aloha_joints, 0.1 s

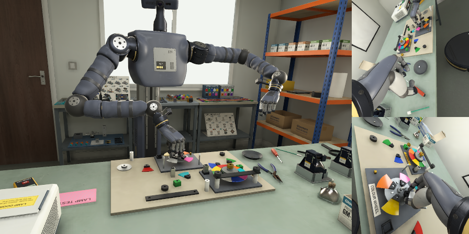R joints 22 40 -66 121 11 -62 42, 388 -69 55, 3 0 -100, 85 53 2, 11, tips 15 28 125, 16 63 126, 7 44 67, -10 41 60, -21 41 55. L joints 59 90 -80 97 127 -58 -81, 400 435 188, 0 0 -100, -34 94 0, 17, tips 17 -25 106, 17 -69 108, 6 -44 74, -10 -40 66, -22 -39 60. Torso joints 778. Base. Camera 1148 -489 444, -85 47 -24, 47 88 3
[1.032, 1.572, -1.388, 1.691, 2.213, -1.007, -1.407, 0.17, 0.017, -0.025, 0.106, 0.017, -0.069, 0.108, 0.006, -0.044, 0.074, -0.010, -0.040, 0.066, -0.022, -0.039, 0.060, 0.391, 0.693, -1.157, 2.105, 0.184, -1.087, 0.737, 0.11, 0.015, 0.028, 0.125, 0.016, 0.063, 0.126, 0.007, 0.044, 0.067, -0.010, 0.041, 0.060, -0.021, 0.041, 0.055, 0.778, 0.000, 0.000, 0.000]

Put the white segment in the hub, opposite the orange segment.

[1.032, 1.572, -1.388, 1.691, 2.213, -1.007, -1.408, 0.18, 0.017, -0.024, 0.107, 0.016, -0.069, 0.108, 0.006, -0.043, 0.074, -0.010, -0.040, 0.065, -0.021, -0.040, 0.060, 0.391, 0.693, -1.157, 2.106, 0.184, -1.088, 0.737, 0.12, 0.015, 0.026, 0.125, 0.016, 0.065, 0.126, 0.007, 0.044, 0.067, -0.010, 0.041, 0.060, -0.021, 0.041, 0.055, 0.778, 0.000, 0.000, 0.000]
